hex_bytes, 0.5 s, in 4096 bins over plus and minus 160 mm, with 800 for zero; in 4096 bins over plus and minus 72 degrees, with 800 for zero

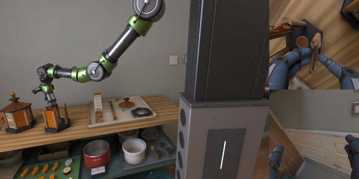R 551 240 1068, 9 54 84, 6 -84 53, 126, tips 0 -75 146, 12 74 147, -12 74 147. L -550 354 877, 8 99 -6, -79 10 61, 14, tips 0 16 145, 12 -15 146, -12 -15 147. Base. Camera 487, -1 29 96, 100 3 0

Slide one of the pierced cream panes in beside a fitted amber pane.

80080080080080080000080080080080080080080080080072976C63F802807847D4C8008248008007DE8008007DE800800800800
